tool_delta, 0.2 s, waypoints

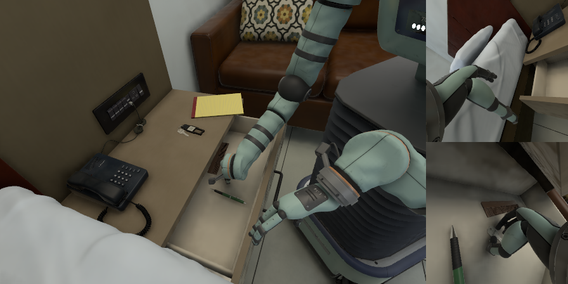R -25 683 505, -5 100 -1, -17 0 99, 9, tips 14 23 90, 16 53 91, 5 37 57. L 74 403 176, -31 94 -13, 87 34 35, 81, tips 13 10 103, 18 -89 104, 3 -89 105. Camera 681, -8 69 72, 99 11 0

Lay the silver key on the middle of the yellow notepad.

R496499486500500499491t501506498i501494498m500500498 L500500500500500500500
